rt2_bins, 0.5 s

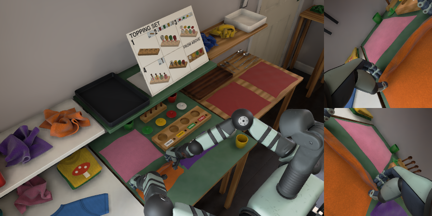R 561 49 22, 0 0 -100, 100 -1 0, 21, tips 12 23 104, 18 56 105, 3 56 105, -11 56 102. L 558 258 22, -1 -1 -100, -100 0 1, 20, tips 13 -23 105, 18 -56 105, 4 -55 105, -11 -56 102. Base. Camera -8 626 1165, 54 -49 -69, -68 -73 -1

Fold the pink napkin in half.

0 128 128 135 128 128 128 152 128 125 128 128 132 128 128 132 128 128 132 128 128 128 135 128 128 128 159 128 133 128 128 124 128 128 124 128 128 124 128 128 128 128
